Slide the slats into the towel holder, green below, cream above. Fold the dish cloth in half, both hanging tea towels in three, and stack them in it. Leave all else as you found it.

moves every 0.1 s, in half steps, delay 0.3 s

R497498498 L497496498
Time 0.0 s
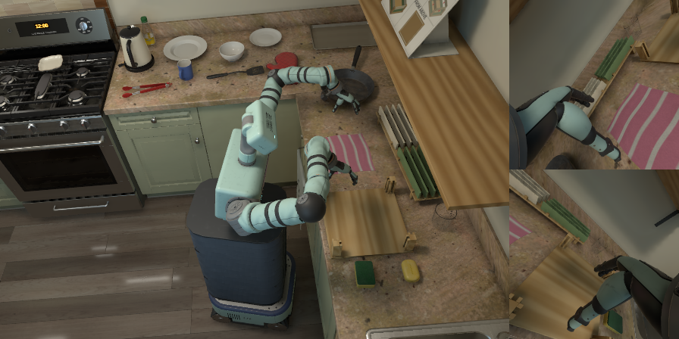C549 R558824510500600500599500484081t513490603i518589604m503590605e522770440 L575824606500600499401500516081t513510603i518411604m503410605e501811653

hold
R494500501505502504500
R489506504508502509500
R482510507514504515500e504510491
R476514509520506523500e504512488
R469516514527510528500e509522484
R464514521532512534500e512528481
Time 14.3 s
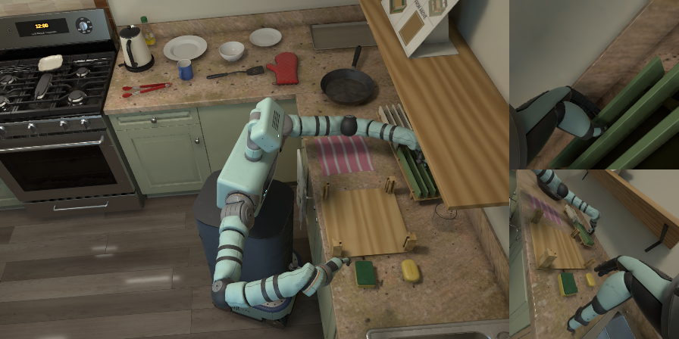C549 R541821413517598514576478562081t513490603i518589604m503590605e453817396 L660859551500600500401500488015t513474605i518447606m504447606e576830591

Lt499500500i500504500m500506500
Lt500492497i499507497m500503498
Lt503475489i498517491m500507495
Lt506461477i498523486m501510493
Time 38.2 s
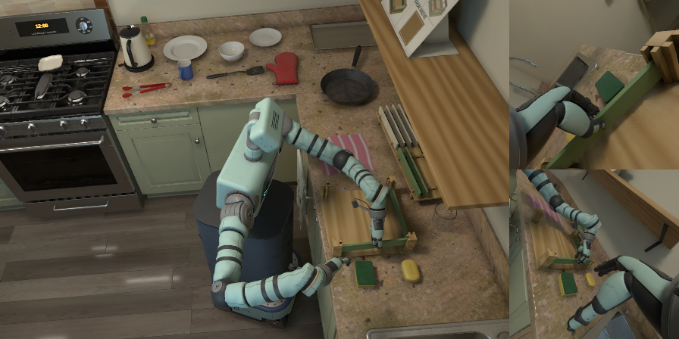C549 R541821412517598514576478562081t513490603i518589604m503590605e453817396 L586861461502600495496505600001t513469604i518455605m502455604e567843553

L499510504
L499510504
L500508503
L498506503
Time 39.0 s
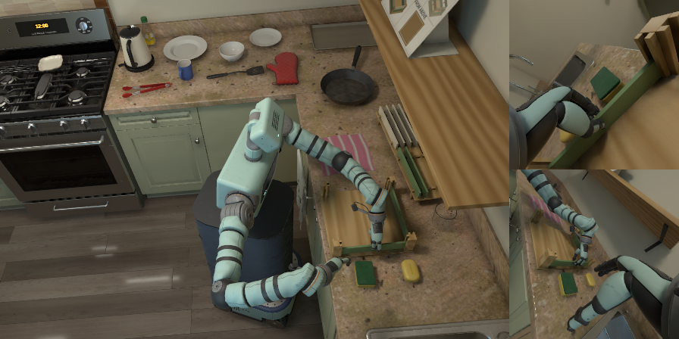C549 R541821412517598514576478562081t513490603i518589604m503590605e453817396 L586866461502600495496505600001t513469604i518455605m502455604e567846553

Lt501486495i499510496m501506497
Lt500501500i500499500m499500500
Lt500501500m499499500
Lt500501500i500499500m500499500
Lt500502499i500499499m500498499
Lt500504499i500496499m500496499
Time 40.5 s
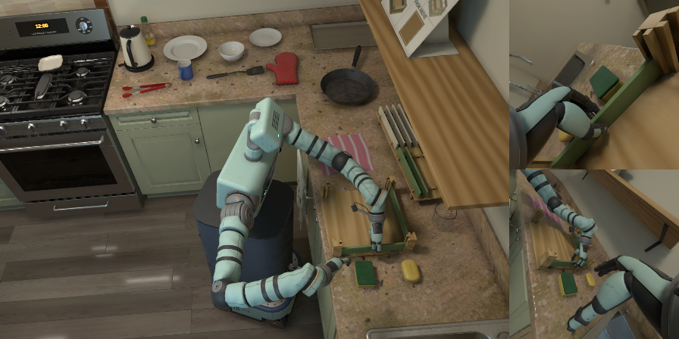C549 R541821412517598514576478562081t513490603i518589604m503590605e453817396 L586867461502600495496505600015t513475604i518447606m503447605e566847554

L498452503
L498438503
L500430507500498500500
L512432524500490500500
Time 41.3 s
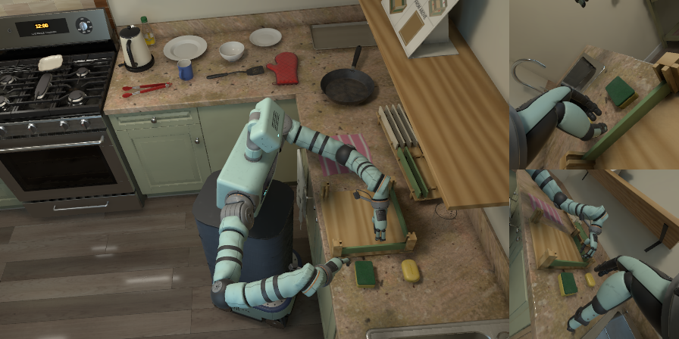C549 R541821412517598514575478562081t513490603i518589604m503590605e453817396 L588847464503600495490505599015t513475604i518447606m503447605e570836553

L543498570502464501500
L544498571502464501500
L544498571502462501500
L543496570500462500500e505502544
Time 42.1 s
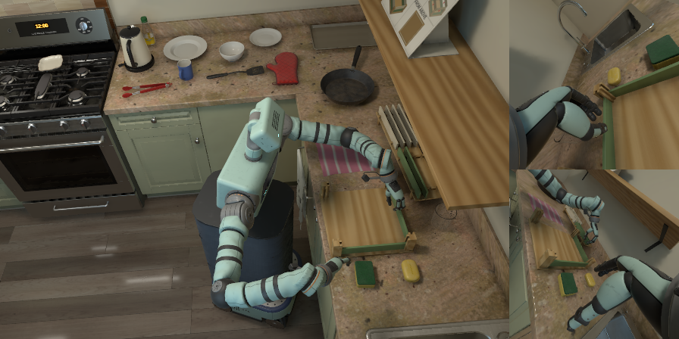C549 R541821412517598514575478562081t513490603i518589604m503590605e453817396 L608844494503600497439504579015t513475604i518447606m503447605e576834576

L543496570502464501500
L543496570502464501500
L543496570500462500500
L544498571500462500500
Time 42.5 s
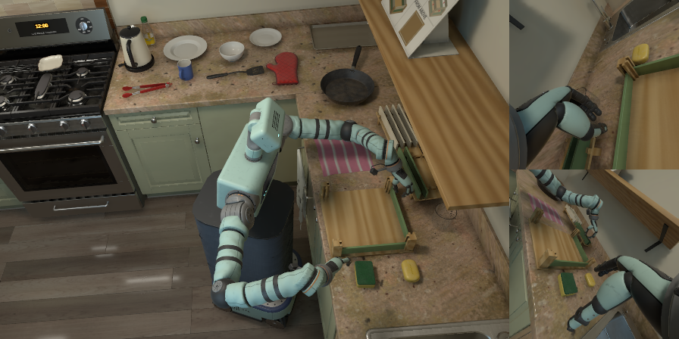C549 R541821412517598514576478562081t513490603i518589604m503590605e453817396 L618844509502600499419502559015t513475604i518447606m503447605e576833586

L545498569500464500500
L544498571502464501500
L543498570502462501500
L543496570500462500500
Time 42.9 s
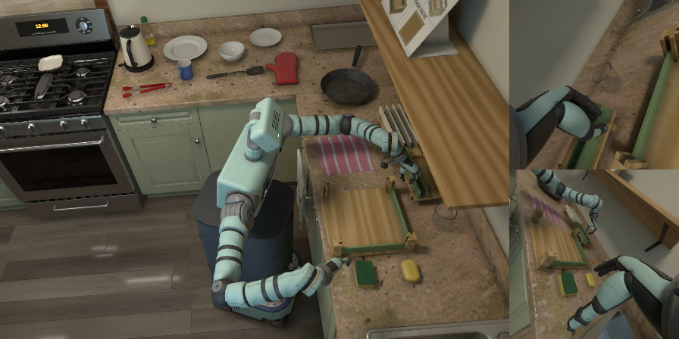C549 R541821412517598514576478562081t513490603i518589604m503590605e453817396 L628844524502600499406502534015t513475604i518447606m503447605e576831594

L543496570500464500500
L539502562500468500500
L531510551500474500500
L518524533500484500500
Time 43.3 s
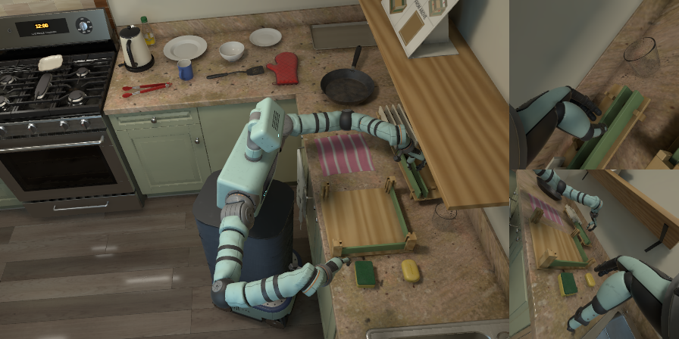C549 R541821412517598514576478562081t513490603i518589604m503590605e453817396 L639844540500600500400500505015t513475604i518447606m503447605e575828598

L508536516501492498500
L501532506501496498500
L496522502
L496512502
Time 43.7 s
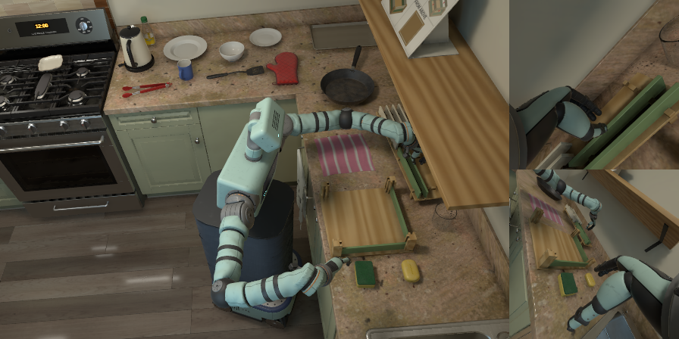C549 R541821413517598514576478562081t513490603i518589604m503590605e453817396 L645849549500600500401500489015t513475604i518447606m503447605e575828600

L499502502
hold
hold
hold
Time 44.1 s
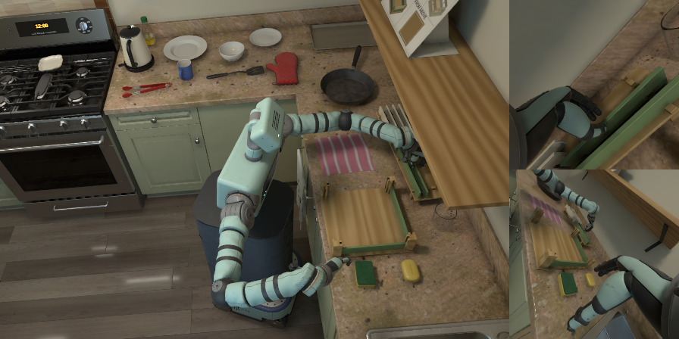C549 R541821413517598514576478562081t513490603i518589604m503590605e453817396 L645854549500600500401500488015t513475604i518447606m503447605e574831601

L498502503
L498506503
L498508503
L499508502
L499508502
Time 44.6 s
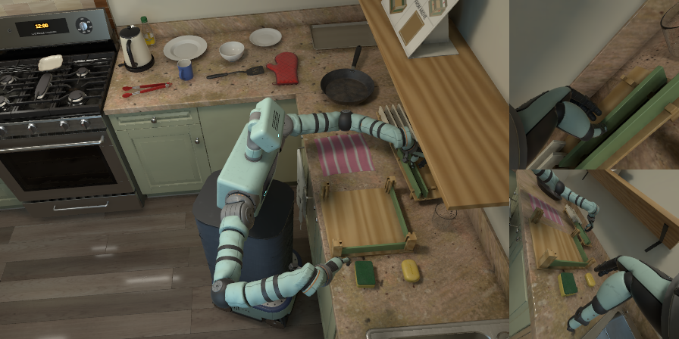C549 R541821413517598514576478562081t513490603i518589604m503590605e453817396 L645854549500600500401500488015t513475604i518447606m503447605e574832601

L498508503
L496508502
L498508503
L499508502
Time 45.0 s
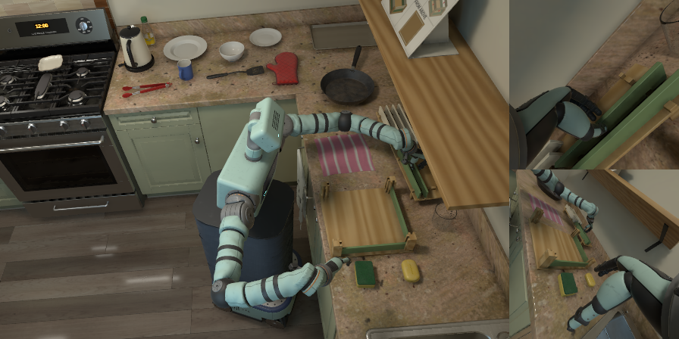C549 R541821413517598514576478562081t513490603i518589604m503590605e453817396 L645857549500600500401500488015t513475604i518447606m503447605e574833601

L499504502
hold
hold
Lt500498501i500504500m500503500
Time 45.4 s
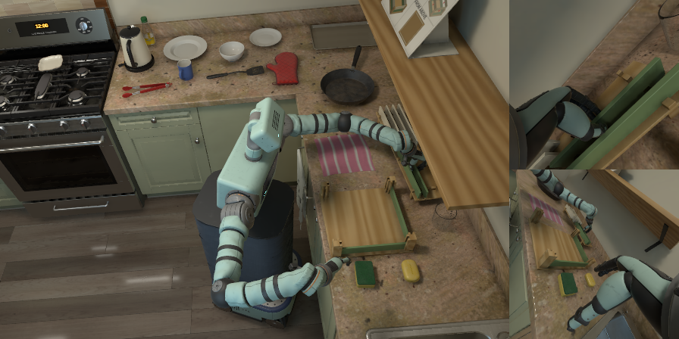C549 R541821413517598514576478562081t513490603i518589604m503590605e453817396 L645859549500600500401500488015t513475604i518447606m503447605e574834601

Lt500496501i500506500m500505500
Lt500495500i500507500m500505500
Lt500493500i500507500m500506500
Lt500494499i500506499m500506499
Lt500498499i500504498m501501499
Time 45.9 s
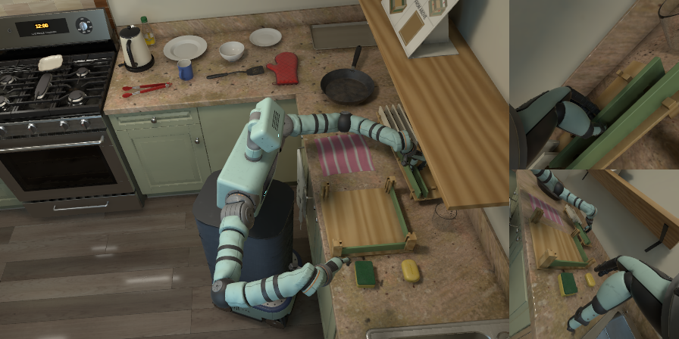C549 R541821413517598514576478562081t513490603i518589604m503590605e453817396 L645859549500600500401500488011t513473605i518450606m503449606e574834601

Lt502482493i499513494m501505497
Lt504467482i498522488m501510494
Lt506459473i496528483m501514492
hold
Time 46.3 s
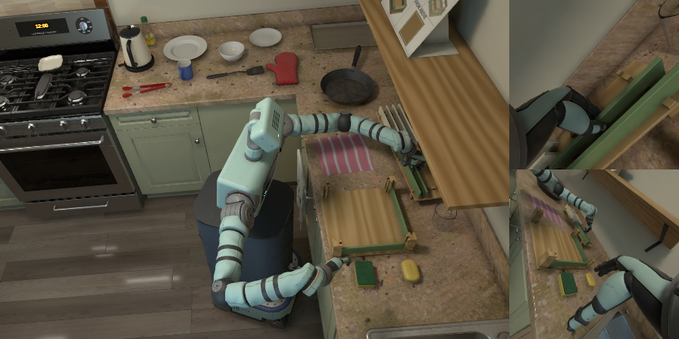C549 R541821413517598514576478562081t513490603i518589604m503590605e453817396 L645859549500600500401500488005t513471605i518454606m503454605e574834601

Lt506461474
Li497529482
hold
hold
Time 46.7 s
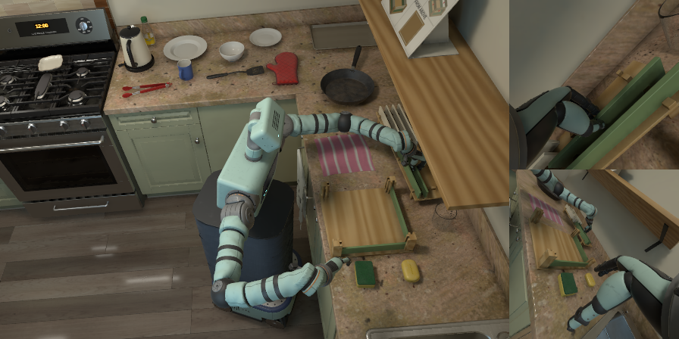C549 R541821413517598514576478562081t513490603i518589604m503590605e453817396 L645859549500600500401500488001t513468604i518455606m502454605e574834601

L498488503
L498478503
L496468502
L496460502
L494452501
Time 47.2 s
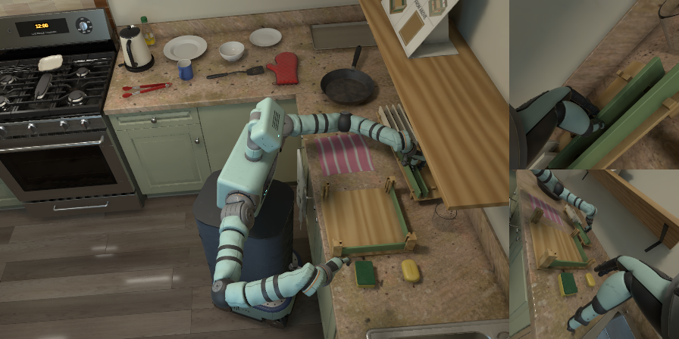C549 R541821413517598514576478562081t513490603i518589604m503590605e453817396 L645858549500600500401500488001t512468604i518455606m501454605e574834601

L493442500499502502500
L483436500500506500500
L472438497500512500500
L465460494500520500500
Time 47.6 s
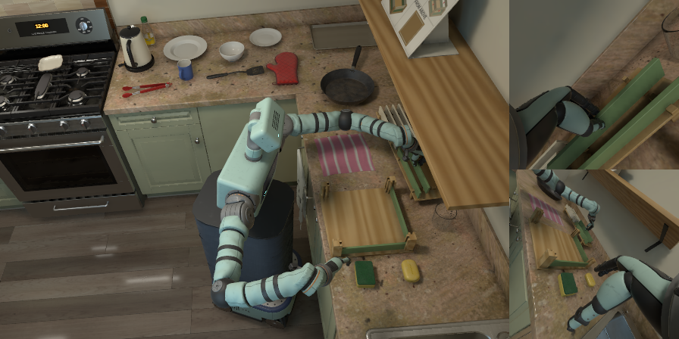C549 R541821413517598514576478562081t513490603i518589604m503590605e453817396 L645852549500600500401500488001t512468604i518455606m501454605e575830601

L460482493498526499500
L460494493498530499500
L460498493500530500500
L459498492500530500500
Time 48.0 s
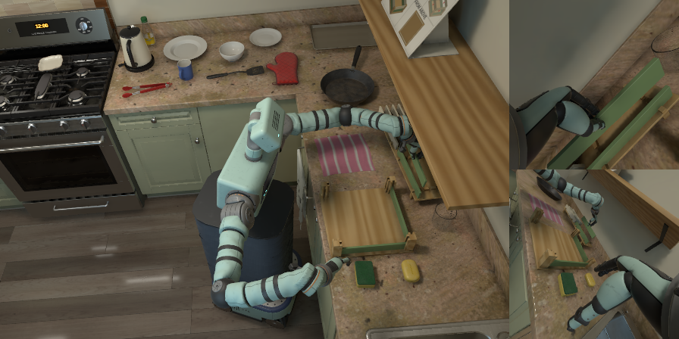C549 R541821412517598514575478562081t513490603i518589604m503590605e453817396 L640839548500600500400500497001t512468604i518455606m501454605e575825602

L460498493500530500500
L460498490500530500500
L460498493500530500500
L460498493499528502500
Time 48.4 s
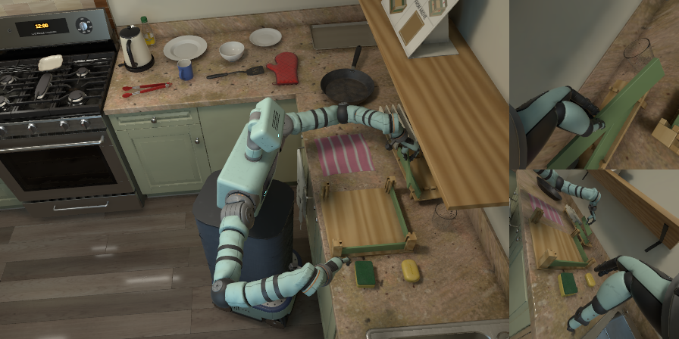C549 R541821413517598514576478562081t513490603i518589604m503590605e453817396 L631839546502600500402502520001t512468604i518455606m501454605e573827608

L462498491499528502500e494516508
L462498491500530500500e494516508
L459498492500530500500e494514508
L459498492500530500500
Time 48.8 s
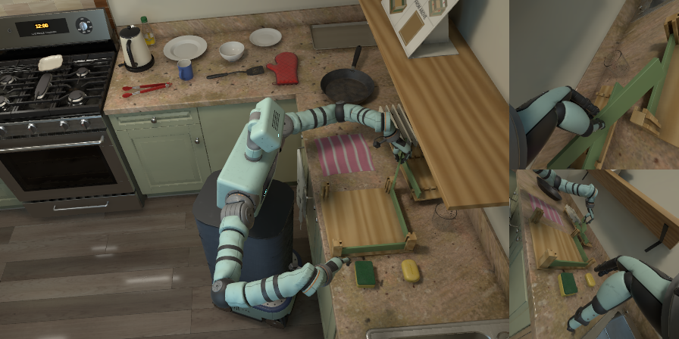C549 R541821413517598514576478562081t513490603i518589604m503590605e453817396 L622839543502600499409502541001t512468604i518455606m501454605e571829613

L460496493498530499500
L460498493499528502500
L462498491499528502500
L462498491500530500500
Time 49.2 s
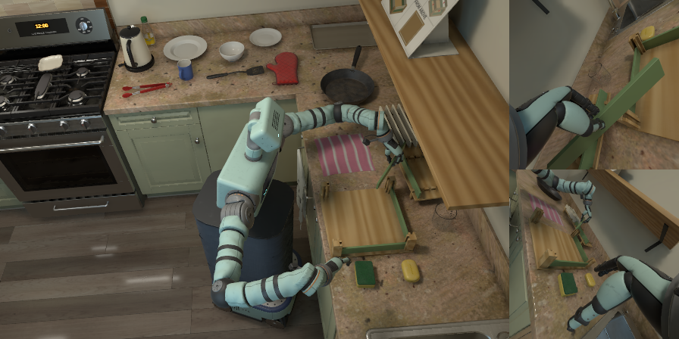C549 R541821413517598514576478562081t513490603i518589604m503590605e453817396 L614839541503600499421503561001t512468604i518455606m501454605e569832615

L460496493500530500500
L460496493499530502500
L462498491499530502500
L462498491498530499500e500516493
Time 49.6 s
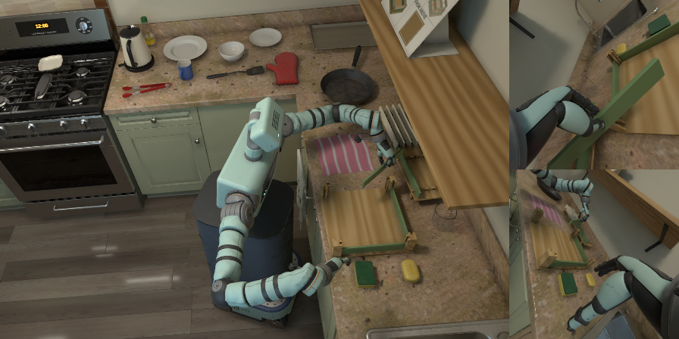C549 R541821413517598514576478562081t513490603i518589604m503590605e453817396 L605839539503600498437503577001t512468604i518455606m501454605e568834617

L460498493498528499500e500516493
L460498493499528502500e500512493
L462496491499530502500
L462496491500530500500
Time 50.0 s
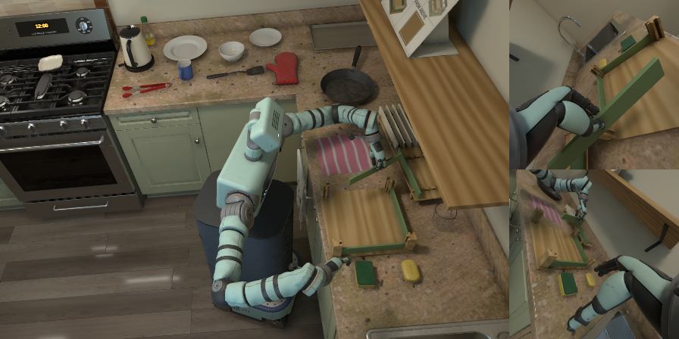C549 R541821413517598514576478562081t513490603i518589604m503590605e453817396 L598839537502600497454504589001t512468604i518455606m501454605e567836617

L460498493500528500500
L463500492499526502500
L470504493499522502500t506462475m503515491
L480516497500516500500
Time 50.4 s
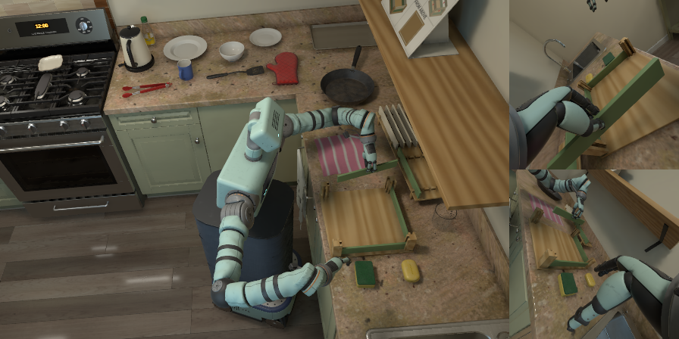C549 R541821413517598514576478562081t513490603i518589604m503590605e453817396 L588839534502600496477505597001t512468604i518455606m501454605e567838616

L487526500500508500500
L494524501
L499518502i497530482m501514492e495524494
L499508502500502500500
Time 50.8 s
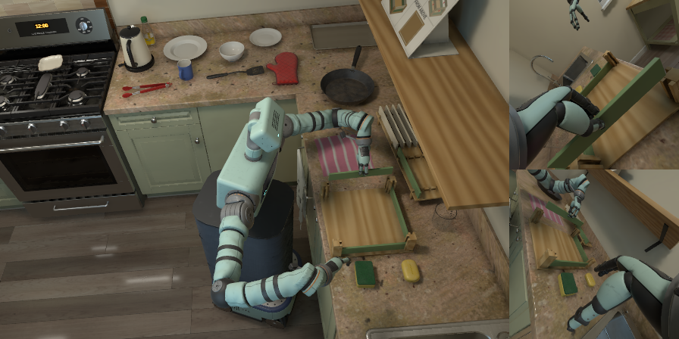C549 R541821413517598514576478562081t513490603i518589604m503590605e453817396 L582841532501600495494505600001t512468604i518455606m503454605e567841615

hold
hold
L499498502497496500500
L499500502496492502500
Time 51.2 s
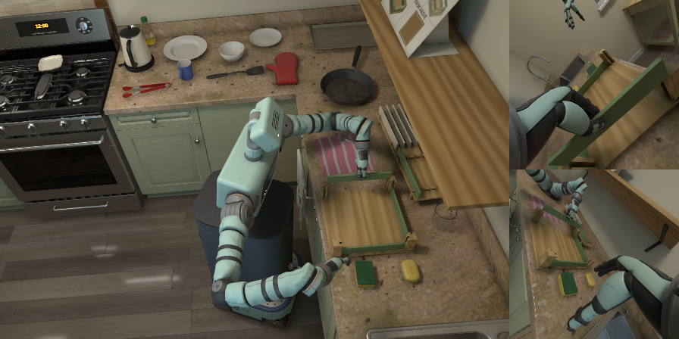C549 R541821413517598514576478562081t513490603i518589604m503590605e453817396 L581845532501600495496505600001t512468604i518455606m504454605e566845614

L499500502496490505500
L500498503496492505500
hold
hold
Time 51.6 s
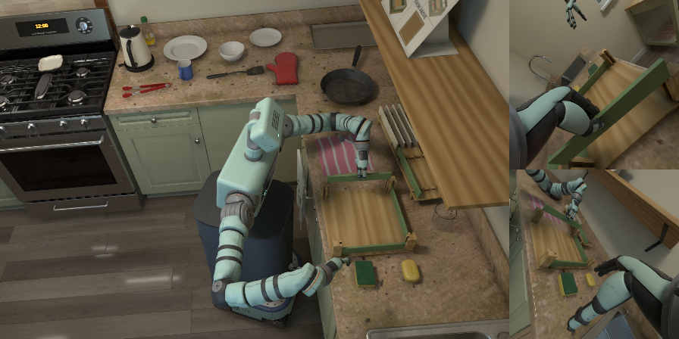C549 R541821413517598514576478562081t513490603i518589604m503590605e453817396 L582845532500600494494506600001t512468604i518455606m504454605e565846615

hold
L497498500500498500500
L497500500
L498500503501498498500
L498500503
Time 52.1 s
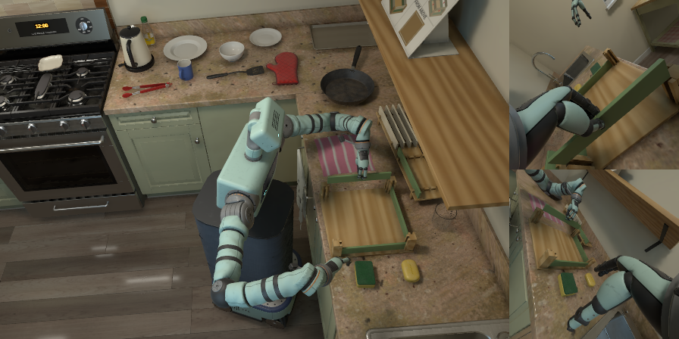C549 R541821413517598514576478562081t513490603i518589604m503590605e453817396 L582846532498600492489508599001t512468604i518455606m504454605e565846615

L499502502
L499504502t507462475i497530481
L499508502
L499508502
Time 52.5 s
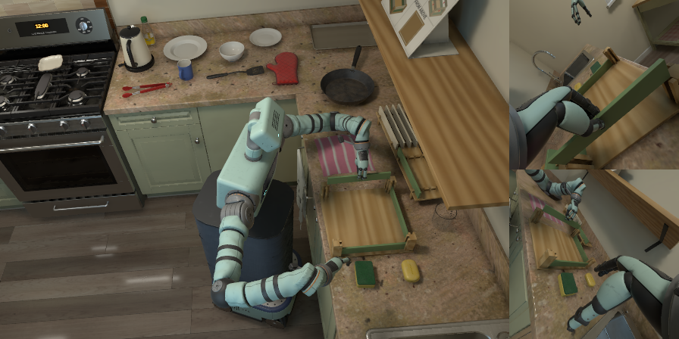C549 R541821413517598514576478562081t513490603i518589604m503590605e453817396 L581846532499600493488507599001t512468604i518455606m504454605e565846616

L498508503
L498508503
L497508500
L497508500
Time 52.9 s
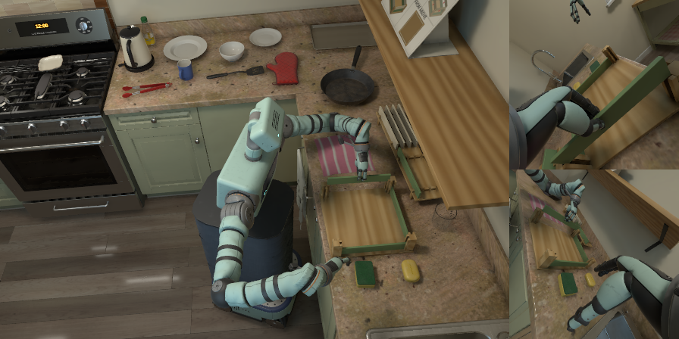C549 R541821413517598514576478562081t513490603i518589604m503590605e453817396 L582848532498600493488507599001t512468604i518455606m504454605e564848616

L496508502
L496508502
L496508502
L499508502
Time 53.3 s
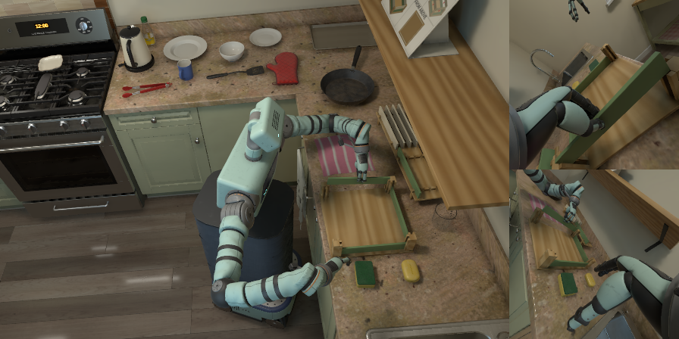C549 R541821413517598514576478562081t513490603i518589604m503590605e453817396 L582851532498600493488507599001t512468604i518455606m504453605e563850616

L499510502
L499510502
L499508502498500499500
L499508502
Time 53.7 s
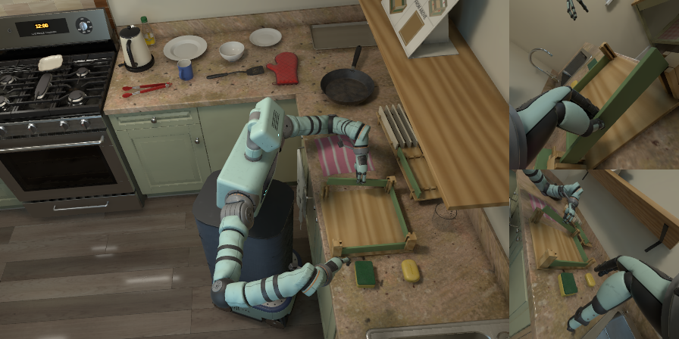C549 R541821413517598514576478562081t513490603i518589604m503590605e453817396 L581853532498600493488507599001t512468604i518455606m504453605e562851616

L498510503t508462475m501515491e495516494
L498510503
L499508502
L499510502
